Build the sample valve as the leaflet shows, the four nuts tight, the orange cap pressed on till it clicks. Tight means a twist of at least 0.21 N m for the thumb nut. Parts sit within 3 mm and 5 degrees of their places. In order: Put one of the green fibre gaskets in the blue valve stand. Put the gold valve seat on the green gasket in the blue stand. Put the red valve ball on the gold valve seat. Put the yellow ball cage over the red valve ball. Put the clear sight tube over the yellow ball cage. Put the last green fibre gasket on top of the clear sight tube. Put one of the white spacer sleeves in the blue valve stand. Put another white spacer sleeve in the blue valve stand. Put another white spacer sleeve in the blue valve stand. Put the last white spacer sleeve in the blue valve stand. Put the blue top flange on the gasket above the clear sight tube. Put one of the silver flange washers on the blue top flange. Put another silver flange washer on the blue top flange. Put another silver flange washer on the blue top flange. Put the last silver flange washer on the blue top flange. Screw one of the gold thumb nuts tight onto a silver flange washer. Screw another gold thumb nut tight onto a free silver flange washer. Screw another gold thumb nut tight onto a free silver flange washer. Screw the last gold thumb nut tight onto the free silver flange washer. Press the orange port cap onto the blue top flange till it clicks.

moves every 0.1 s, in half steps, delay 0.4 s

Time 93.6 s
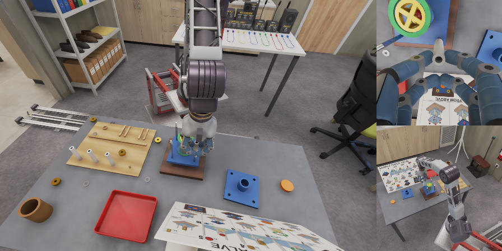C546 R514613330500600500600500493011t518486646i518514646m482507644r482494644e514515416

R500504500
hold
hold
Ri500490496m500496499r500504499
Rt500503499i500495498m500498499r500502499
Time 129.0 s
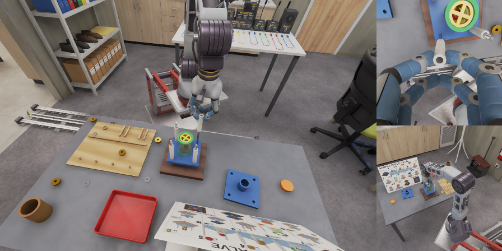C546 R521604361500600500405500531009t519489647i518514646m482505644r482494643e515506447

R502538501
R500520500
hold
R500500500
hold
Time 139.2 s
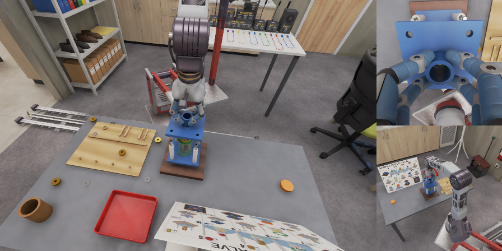C546 R507597351500600500401500517012t520487645i518516646m482514645r482487646e513507440

R498502490i501466481m501470483r501532481
R498502490i501466481m501470483r501532481
R499502493i501466481m501470483r501532481
R499504497i501466481m501470483r501532481
R500504500i501466481m501470483r501532481
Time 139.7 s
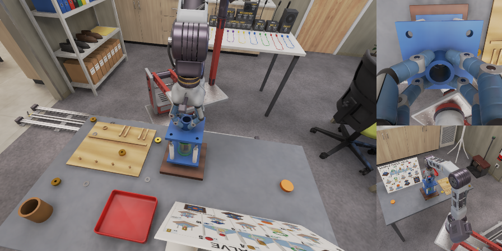C546 R507599349500600500401500517012t519487645i518516646m482514645r482487646e513508437

R500508500500498500500i501466481m501470483r501532481
R500508500i501466481m501470483r501532481
R500510500i502466481m502470483r501532481
R500508500i502466481m502470483r502532481
R500510500i502466481m502470483r502532481
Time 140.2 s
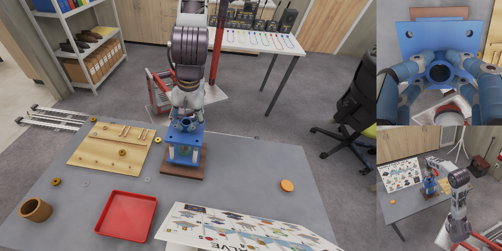C546 R506601348500600500401500516012t519487645i518516646m482514645r482487646e512508436

R500508500i502466481m502470483r502532481
R500510500i502466481m502470483r502532481
R500508500i502466481m502470483r502532481
R500508500i502466481m502470483r502532481
R500508500i502466481m502470483r502532481
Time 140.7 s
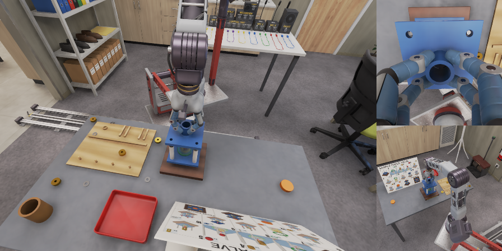C546 R506604348500600500401500516012t519487645i518516646m482514645r482487646e512508435

R500510500i502466481m502470483r502532481
R499510502i502466481m502470483r502532481
R499508502i502466481m502470483r502532481
R500508500i502466481m502470483r502532481
R500506500i502466481m502470483r502532481
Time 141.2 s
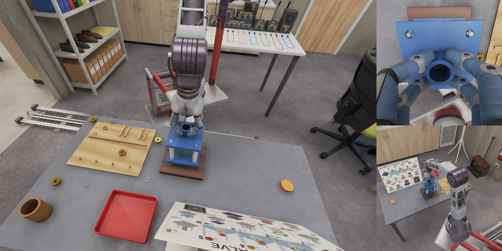C546 R506607348500600500401500516012t519487645i518516646m482514645r482487646e512509434

Ri502466481m502470483r502532481
R500498500i502466482m502469483r502532482
Ri502466481m502470483r502532481
Ri502466481m502469482r502532481
Ri502466481m502469482r502532481
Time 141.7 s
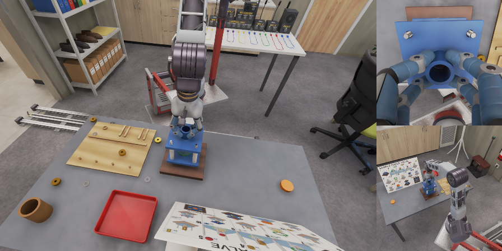C546 R506608348500600500401500516012t519487645i518516646m482514645r482487646e512509433

Rt498521490i502466482m502469483r502532482
Ri502466482m502470483r502532482
R500500500t499514494i502477489m502479490r502522489
Rt500503498i500494498m500495498r500506498
Rt500499500i500501500m500501500r500499500
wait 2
Rt500499500i500500499m500500499r500500499
Rt500497500i500503500m500503500r500497500
Rt499491500i500508500m500508500r500490500
Rt499489500i500509500m500510501r500488500
Rt499493500i500506500m500507501r500491500
Ri500501500m500502500r500497500
Rm500499500
Rm500499500
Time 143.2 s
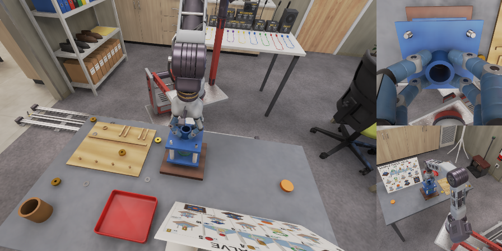C546 R506608348500600500401500516027t519479646i518522646m482521646r482480646e512509433

Rt500501501
R500494500
R500472500
R496452498500504500500
R487444491500510500500
R470450480500522500500
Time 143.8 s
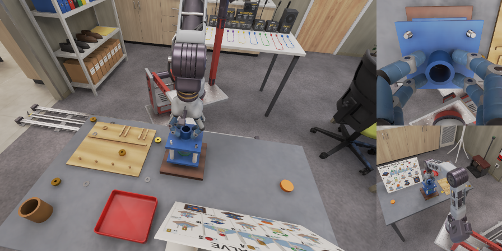C546 R506608348500600500401500516034t518475647i518525646m482525646r482475646e512509433

R446468466500538500500
R423492452500554500500
R406526442500564500500
R403554440499568502500
R409586445499562502500
